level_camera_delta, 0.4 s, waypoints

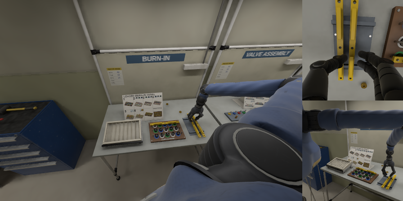R 430 810 668, 0 100 -1, -100 0 -10, 28, tips 0 -26 176, 15 25 178, -15 24 178. Base. Camera 888, 0 64 77, 100 0 0

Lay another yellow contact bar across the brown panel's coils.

R497538506500499500500t500500499i500501500m500500500
